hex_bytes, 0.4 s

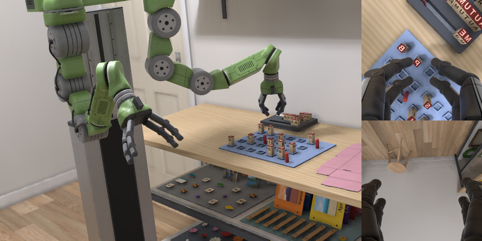R -115 435 1256, 44 71 -55, 78 0 63, 126, tips 18 -74 147, 18 74 147, -18 74 147, -18 -74 147. L 329 600 2059, 2 97 24, 100 0 -9, 28, tips 18 22 147, 18 -22 147, -18 -22 147, -18 22 147. Base. Camera 1518, -3 28 96, 99 10 0

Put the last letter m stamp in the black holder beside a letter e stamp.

80080080080080080000080080080080080080080080080080080080030E9967876FC862C32C80800800800800800800800800800800800800800800800
